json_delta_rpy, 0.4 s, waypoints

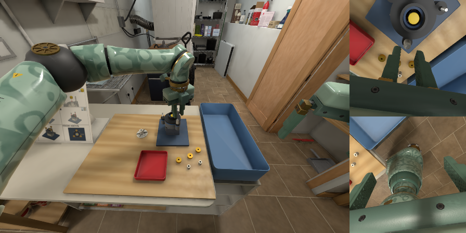R 382 -267 285, 0 0 -100, -32 -95 0, 110. L 561 63 178, 1 1 -100, 64 -77 0, 23. Camera 178 14 493, 75 12 -65, 16 -99 0

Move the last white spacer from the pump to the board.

{"left": {"position": {"x": -0.9, "y": 0.6, "z": -42.2}, "rotation": {"roll": 0.0, "pitch": -0.1, "yaw": 0.0}}}
